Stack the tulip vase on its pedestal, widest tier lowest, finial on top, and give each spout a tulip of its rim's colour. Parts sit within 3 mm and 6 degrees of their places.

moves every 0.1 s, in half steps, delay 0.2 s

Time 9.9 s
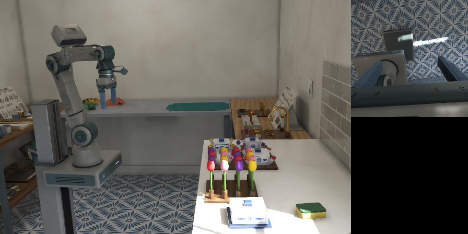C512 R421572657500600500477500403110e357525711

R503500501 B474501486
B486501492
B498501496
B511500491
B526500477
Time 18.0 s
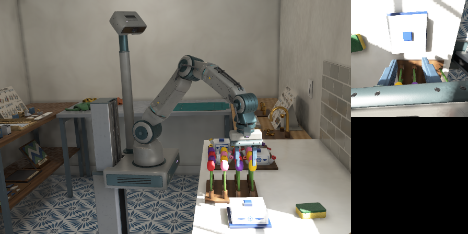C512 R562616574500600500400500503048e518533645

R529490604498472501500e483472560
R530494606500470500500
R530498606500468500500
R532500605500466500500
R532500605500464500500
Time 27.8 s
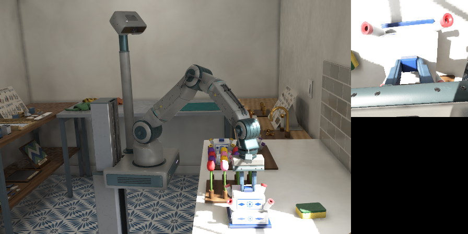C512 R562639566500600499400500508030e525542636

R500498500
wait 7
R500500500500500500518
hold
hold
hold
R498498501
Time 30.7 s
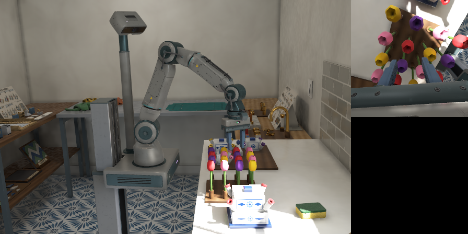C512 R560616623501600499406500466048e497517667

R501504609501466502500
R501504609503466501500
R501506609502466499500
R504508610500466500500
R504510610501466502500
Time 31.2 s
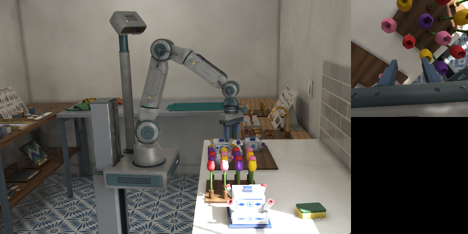C512 R561617653500600500422500438048e488514673

R504510610501466502500
R501510609502466499500
R501510609502466499500
R503512608501466502500
R504514610501468502500
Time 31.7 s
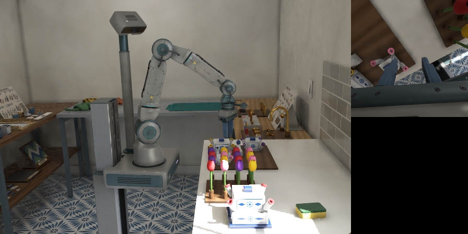C512 R561619683501600500446500416048e487513678

R504514610502470499500
R501512609502470499500
R502514607502472499500
R503516608500474500500
R503516608501476502500
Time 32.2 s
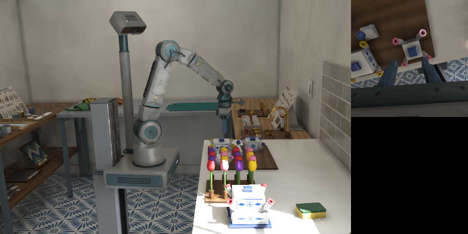C512 R562623713500600500473500404048e493516686

R501514609503478501500e529522550
R500516608502486499500
R500518608500494500500
R501518600
R500520592
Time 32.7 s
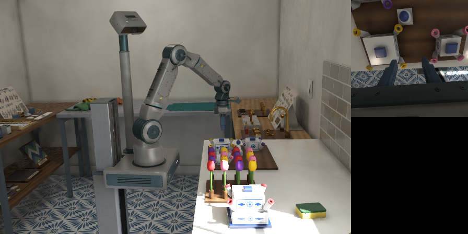C512 R563627742500600500491500400048e501521698

R499520564
R499520533
R500512512
hold
hold
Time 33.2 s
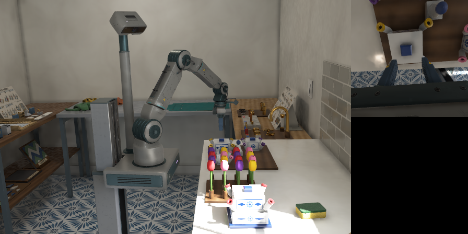C512 R563633760500600500491500400048e507528710

R501500497
hold
hold
R505520504
R508542509500502500500
R507562507
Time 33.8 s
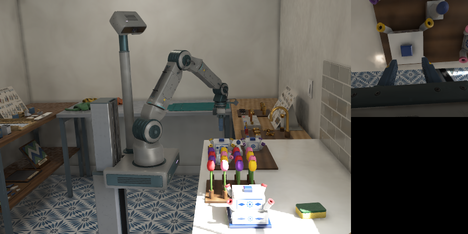C512 R563633760500600500491500400048e507529710

R504570502
R500560500
R500540500
R500520500
hold
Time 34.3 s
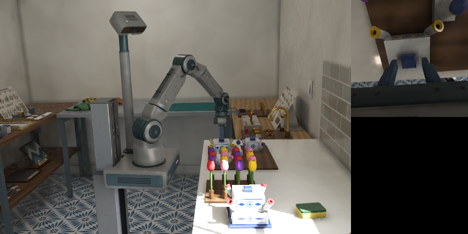C512 R564648762500600500490500400048e513535716

hold
R500500500500500500460
R500500500500500500460
R500500500502500499460
R500500500500500500490
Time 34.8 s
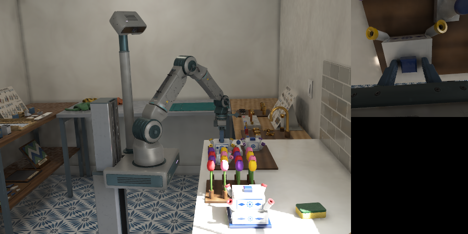C512 R564650762500600500490500400046e514536716

R500496500500500500490
R500476500502500499490
R501446497
R496414490
R495394484
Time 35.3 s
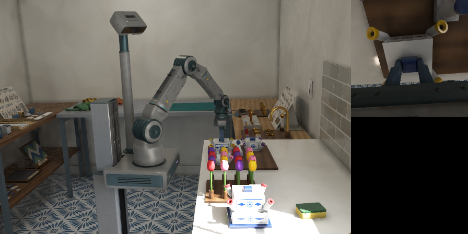C512 R564647762500600500490500400030e512534714

R490390469
R487398452
R485410434500508500500
R484422421498516501500
R484436409498522501500
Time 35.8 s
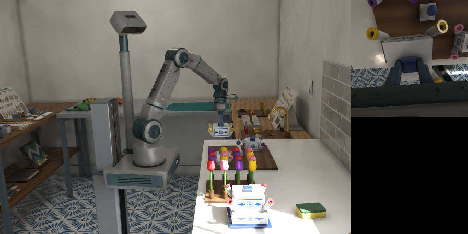C512 R562623755500600501490501401030e503524705

R487446402500526500500
R488456397500530500500
R491462393500530500500
R491468390498532501500
R493474389498534501500
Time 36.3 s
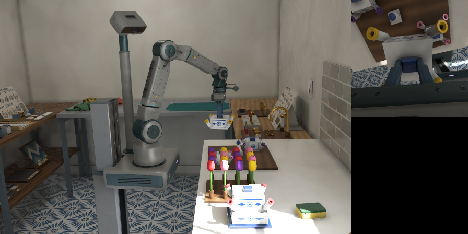C512 R558606727500600501466501406030e486514686

R496478390500534500500
R498480389500536500500
R499482388498536501500
R499486388497536499500
R502488389499538498500
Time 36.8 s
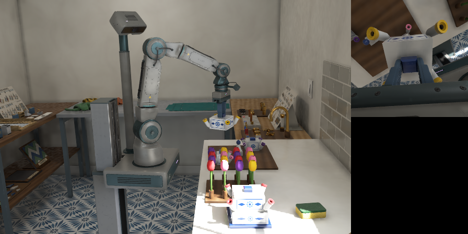C512 R557600700500600501441501419030e477512678

R501490387500538500500
R504490387500536500500
R504492387500536500500
R504494387500536500500
R505496386498536501500
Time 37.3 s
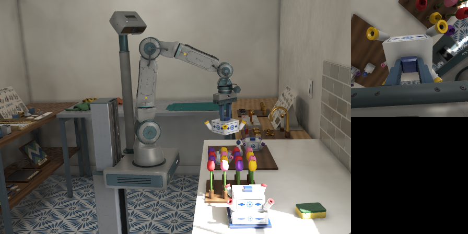C512 R557598670500600500417500445030e474511674

R506500388498536501500
R506500388499534498500
R506502388499532498500
R505504386500532500500
R506506388500530500500
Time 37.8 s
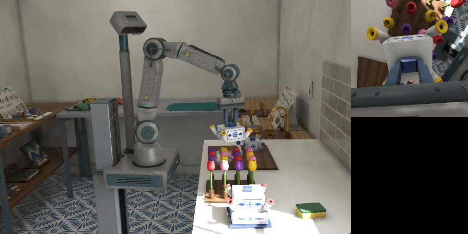C512 R559597639500600500403500476030e481512671

R506508388498528501500e566522481
R506512388498524501500e571526475
R508514390500520500500
R505518389499512498500
R505522389
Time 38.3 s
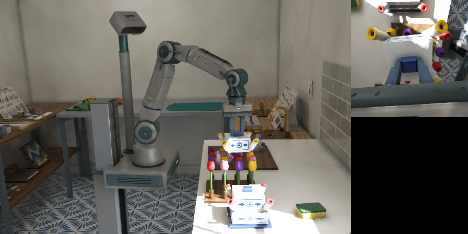C512 R560600609500600500400500503030e498517666

R504528392
R503536395
R503546402
R502552415500500500500
R500550443
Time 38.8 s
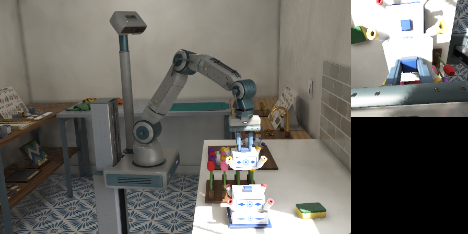C512 R562607579500600500400500508030e514528650

R499544472
R500522493
hold
R499498503
R499498503
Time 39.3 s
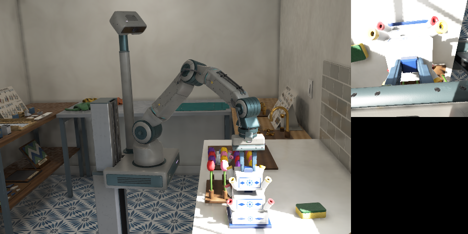C512 R562619565500600500400500508030e520537639

hold
R498498501
R498500501
R498504501
R498508501
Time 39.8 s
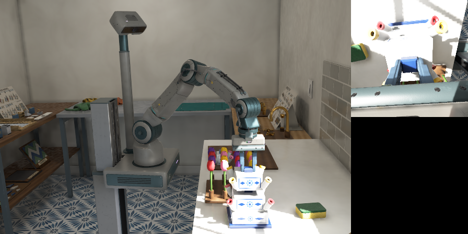C512 R562619566500600500400500508030e520537639

R500510500
R500508500
R500508500
R498508501
R498508501
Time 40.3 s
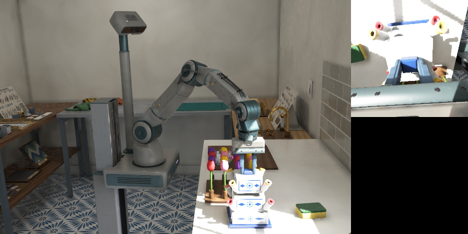C512 R562622566500600500400500508030e521538639

R500508500
R500508500
hold
hold
R500502500500500500518
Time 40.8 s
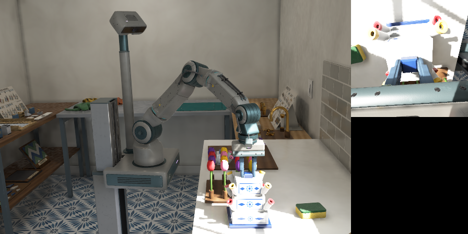C512 R562625566500600500400500508030e522538638

hold
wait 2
R500496500
R500482500
R501468506
R504470526499496498500
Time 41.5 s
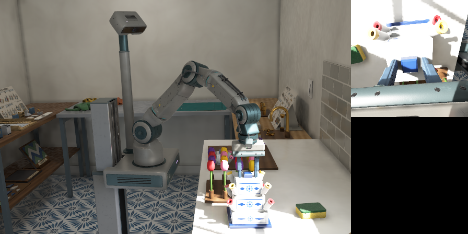C512 R562625566500600500400500508048e522539638

R510476548499492498500
R518482578500486500500
R523484599501480502500
R525488609500478500500
R525492609500476500500
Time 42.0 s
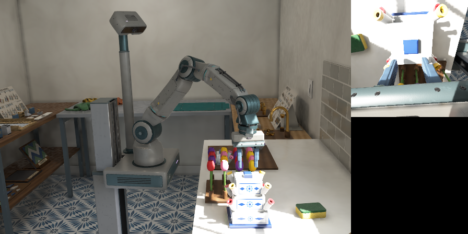C512 R564618576501600500400501502048e518532646

R525496609500476500500
R524498607501474502500
R525500609501474502500
R525500609500472500500
R525500609500472500500
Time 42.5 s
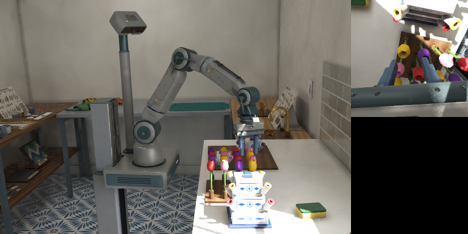C512 R571616605500600500402500479048e511524661

R525502609500472500500
R525504606500472500500
R526504608502470499500e496496535
R525506609503470501500
R525506609501470502500
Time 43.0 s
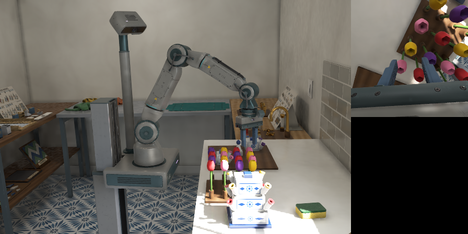C512 R577617635500600499411500454048e507520671

R525508606500470500500
R525508609500470500500
R525508609500470500500
R525508609502470499500
R525508606502470499500
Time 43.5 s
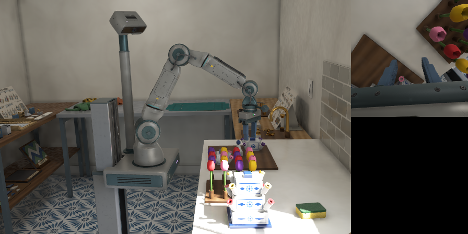C512 R584618664500600500427500431048e507521679

R525510606500470500500
R526510608500472500500
R525512609500472500500
R525512606502472499500
R525512606502474499500
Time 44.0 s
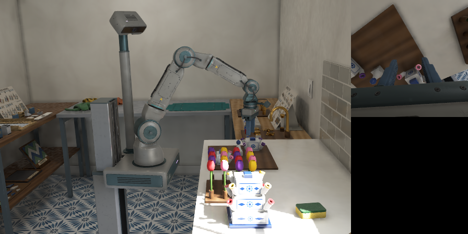C512 R591621694500600499449500414048e512524688

R525512606501474502500
R525514606500476500500
R526514608502476499500
R525514606502478499500
R527516605500478500500
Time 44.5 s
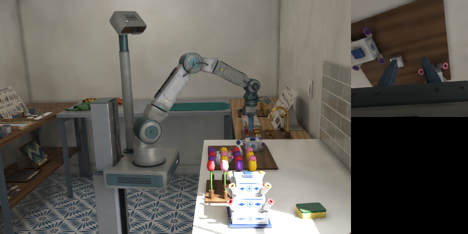C512 R599625726500600500474500403048e522535701

R526520604500482500500
R525522598502490499500
R521524581502496499500
R512524551
R506522525
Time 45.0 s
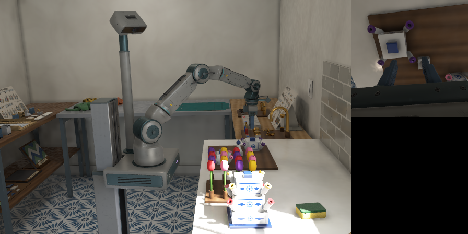C512 R605629751500600500489500401048e530548712

R502510508
hold
hold
hold
hold
